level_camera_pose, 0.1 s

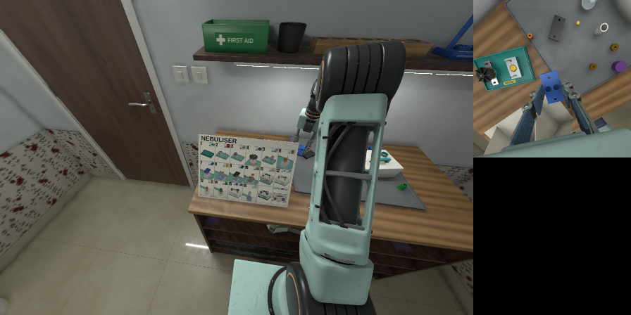R 307 508 560, 3 100 5, 88 0 -48, 39. Base. Camera 682, 0 72 69, 100 0 0
R577627390503600505588500452039 B500500500

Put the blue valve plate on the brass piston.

R569631401503600506587500451029
